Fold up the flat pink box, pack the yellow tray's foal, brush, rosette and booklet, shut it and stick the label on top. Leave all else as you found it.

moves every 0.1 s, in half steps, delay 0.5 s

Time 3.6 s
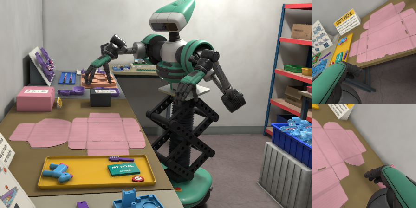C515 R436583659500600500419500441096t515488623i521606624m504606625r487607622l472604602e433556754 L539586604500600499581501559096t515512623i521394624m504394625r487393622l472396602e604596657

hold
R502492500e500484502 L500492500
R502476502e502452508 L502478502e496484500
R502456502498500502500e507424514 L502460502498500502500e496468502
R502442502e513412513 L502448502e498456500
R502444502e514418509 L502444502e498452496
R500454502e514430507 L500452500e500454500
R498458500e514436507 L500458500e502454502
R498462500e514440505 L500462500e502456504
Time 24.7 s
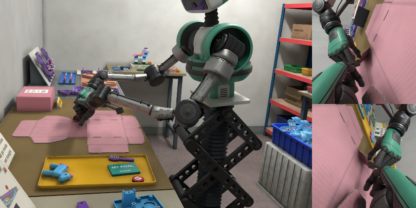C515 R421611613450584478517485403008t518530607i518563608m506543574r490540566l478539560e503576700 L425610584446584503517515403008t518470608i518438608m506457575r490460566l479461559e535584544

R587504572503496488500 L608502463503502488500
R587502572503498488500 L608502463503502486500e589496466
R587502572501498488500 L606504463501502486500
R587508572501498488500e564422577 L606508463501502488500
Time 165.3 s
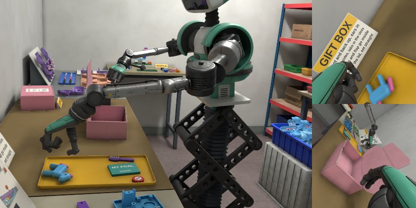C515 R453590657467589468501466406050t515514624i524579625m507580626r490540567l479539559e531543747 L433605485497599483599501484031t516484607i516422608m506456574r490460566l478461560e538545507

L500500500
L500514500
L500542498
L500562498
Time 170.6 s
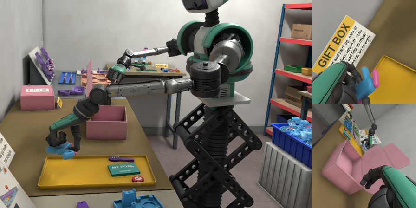C515 R453590657467589468501466406050t515514624i524579625m507580626r490540567l479539559e531543747 L434605490497598483599501487015t517474606i517432607m506455563r490457556l478458551e543544504

L547494600502482498500e498498500
L545492598502482498500
L541496600500482498500
L535496602500482498500
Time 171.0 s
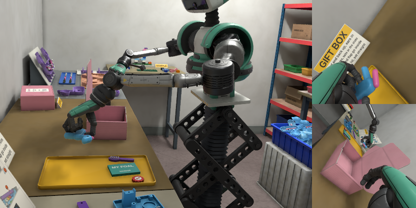C515 R453590657467589468501466406050t515514624i524579625m507580626r490540567l479539559e531543747 L443600508499598483600501499015t517474606i517432607m506455563r490457556l478458551e551542501

L527496605500482498500
L517496607500480498500
L505498608500480498500e420532552
L495498606500482500500e415530562
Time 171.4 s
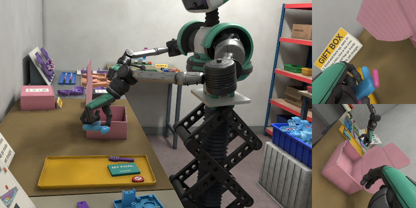C515 R454590657467589468501466406050t515514624i524579625m507580626r490540567l479539559e531543747 L454599531501599483599501514015t517474606i517432607m506455563r490457556l478458551e551542501

L485498605500482500500e415530574
L481500607500482498500e418530586
L477498607500482500500e422522594
L477500605500484500500
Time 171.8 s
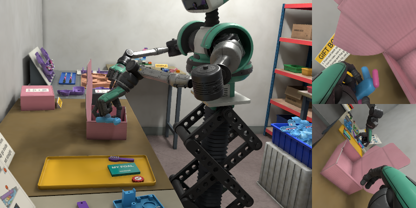C515 R454590657467589468501466406050t515514624i524579625m507580626r490540566l479539559e531543747 L460598553504598483596501527015t517474606i517432607m506455563r490457556l478458551e541548506

L477498605500484500500
L477498605500482500500
L477500605500482500500
L479508599500484500500e465498608
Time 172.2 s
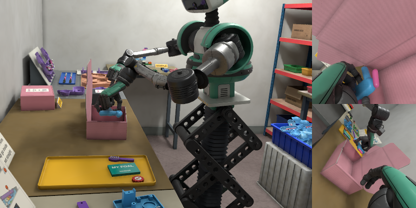C515 R453590657467589468501466406050t515514624i524579625m507580626r490540566l479539559e531543747 L457598576507599484592500540015t517474606i517432607m506455563r490457556l478458551e524555522

L487540571500490502500e486506577
L496578536500494502500e504524542
L500600510e517536519
L500602500e519536513
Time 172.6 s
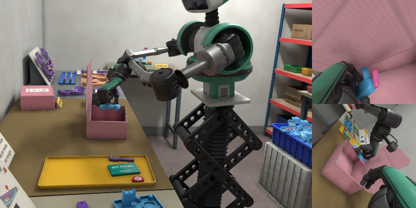C515 R453590657467589468501466406050t515514624i524579625m507580626r490540567l479539559e531543747 L452598598509598485586500552015t517474606i517432607m506455563r490457556l478458551e511558544

L500574498e514524507
L502544500
L502518502
hold
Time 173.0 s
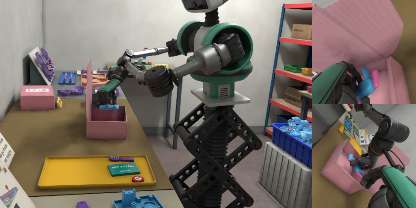C515 R453590657467589468501466406050t515514624i524579625m507580626r490540566l479539559e531543747 L449606614510598485581500559015t517474606i517432607m506455563r490457556l478458551e507560561

hold
hold
L500498498t500497499i500503499
L500496498t499500500i500501500
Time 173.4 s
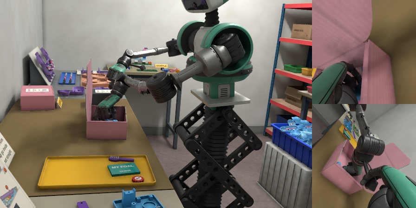C515 R453590657467589468501466406050t515514624i524579625m507580626r490540566l479539559e531543747 L449622614510598486581500559015t517474606i517432607m506455563r490457556l478458551e510566563

L500494500t500501500i500499500
L500490500t500502500i500499500
L500462500t500503500i500498499
L500432500t500503500i500497499
L500418500t498508500i499492500m500501504r500502504l501502502
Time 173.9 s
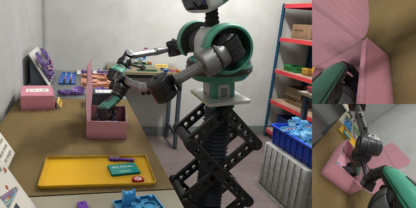C515 R453590657467589468501466406050t515514624i524579625m507580626r490540566l479539559e531543747 L449623614510598486581500559015t517474606i517432607m506455563r490457556l478458551e510566563

L500416498t499506500m500501506r500501503l500501503e484468491
L500416498m500500506r500502507l501502505e482464493
L498422500m500500506r500500504l500501504e482460495
L500452500t500501500m500500505r500500504l500500502e486472497
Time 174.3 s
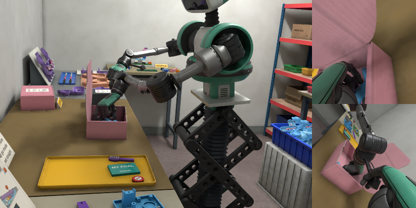C515 R453590657467589468501466406050t515514624i524579625m507580626r490540567l479539559e531543747 L449617614510599486581500559019t517477607i517430607m506455563r490457556l478458551e509565562

L500480500m500500504r500500502l500500502
Lr500500502
Lm500500501
Li503505503r500501501l500500501
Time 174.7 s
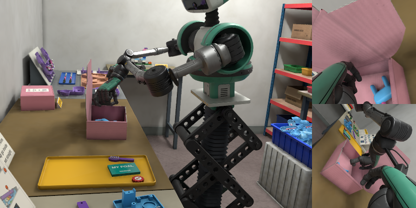C515 R453590657467589468501466406050t515514624i524579625m507580626r490540566l479539559e531543747 L449600614510599486581500559029t516483607i516423607m506456569r490459561l478460556e506559560

hold
Li503505503
Li502505502
Li502505502
Li501505502
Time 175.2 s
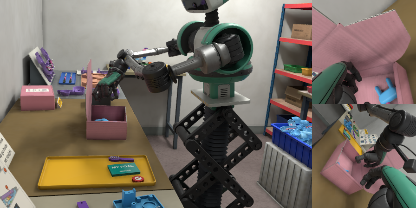C515 R453590657467589468501466406050t515514624i524579625m507580626r490540567l479539559e531543747 L449596614510599486581500559030t516484607i516422607m506456574r490459565l478460558e504555560

Li500503502
Li500501502
Li500499502
Li500498502
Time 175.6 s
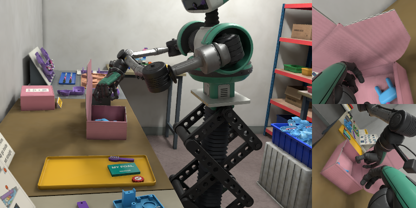C515 R453590657467589468501466406050t515514624i524579625m507580626r490540566l479539559e531543747 L449596614510599486581500559026t516484607i520429611m506456574r490460565l478460559e504555560

Li500497502
Li500497502
Li500498502
L502500494500502500500i500498502
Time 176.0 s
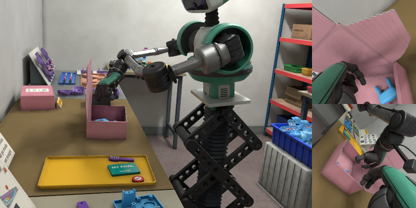C515 R453590657467589468501466406050t515514624i524579625m507580626r490540567l479539559e531543747 L449596614510599486581500559025t516484607i521432615m506456574r490460565l478460559e504555560

L508502464502516502500i500498502e507488442
L519504431504530502500i500497502e521482393
L526506413506538504500i500497502e540486372
L526506411506540504500i500497502e554490375
L526506413506540504500i500497502
L524504415506540502500i500497502
L524504415506538502500i500496502
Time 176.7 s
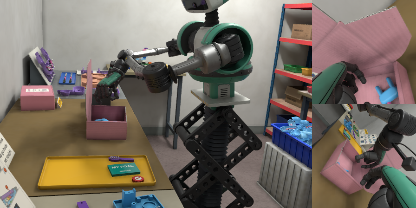C515 R453590657467589467501466406050t515514624i524579625m507580626r490540567l479539559e531543747 L450596611509599486583500555027t516484607i521428619m506456574r490460565l478460559e505554555

L524506415506538504500i500496501
L524506413508538504500i500496501
L524506413508538504500i500496501
L524504413506538504500i500497501
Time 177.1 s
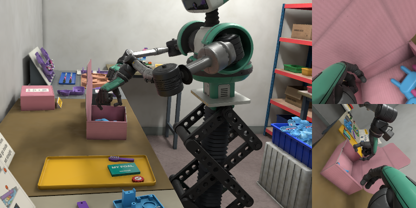C515 R453590657467589468501466406050t515514624i524579625m507580626r490540566l479539559e531543747 L454597593502599488595501530029t516484607i521423622m506456574r490460565l478460559e516552529

L524506415506540504500i500497501
L522506415506540504500i500497501
L522506413506540504500i500497501
L522504413508538504500i500496501
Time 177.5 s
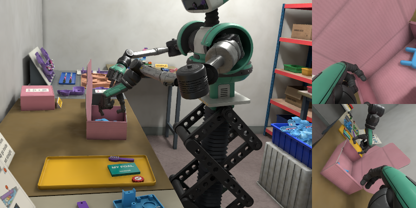C515 R453590657467589467501466406050t515514624i524579625m507580626r490540566l479539559e531543747 L459598577498600491600503505031t516484607i521419623m506456574r490460565l478460559e535547509

L522504413508538504500i500496500
L520504413506538504500i500495500
L520506415504538504500i500496500
L520506415506540504500i500497500
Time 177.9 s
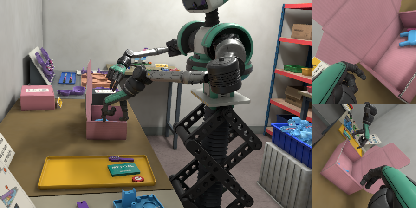C515 R453590657467589468501466406050t515514624i524579625m507580626r490540566l479539559e531543747 L464600557493600498596506473034t516484607i521414625m506456574r490460565l478460559e556539499

L522506415506540504500i500497500
L520504415508540504500i500497500
L520506415506540504500i500497500
L520504415506542506500i500497500
